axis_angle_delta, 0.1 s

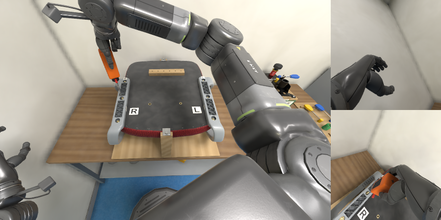R 549 -75 457, -1 5 -100, 100 -9 -1, 36, tips 15 20 124, 23 71 125, 6 72 125, -10 43 56, -22 41 51. L 448 278 352, 95 -8 -29, -30 -23 -93, 60, tips 15 -9 124, 21 -84 125, 4 -84 125, -13 -85 121, -28 -87 109. Base. Head -29 50. Camera 61 -37 711, 56 -31 -77, -49 -87 0

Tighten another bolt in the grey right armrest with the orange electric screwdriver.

right position: 0.0 0.0 0.1; gripper: 2.1; thumb: 0.2 3.2 -1.0; index: -0.2 -1.7 -0.5; middle: -0.1 -1.6 -0.6; ring: 0.0 0.0 0.0; little: 0.0 0.0 0.0
left position: 0.0 0.0 0.0; rotation: 0.88 -0.47 0.06 0.1; gripper: 6.0; thumb: 0.1 -0.1 0.0; index: 0.0 0.0 0.0; middle: 0.0 -0.1 -0.1
base: 0.0 0.0 0.0
head: -0.1 0.0
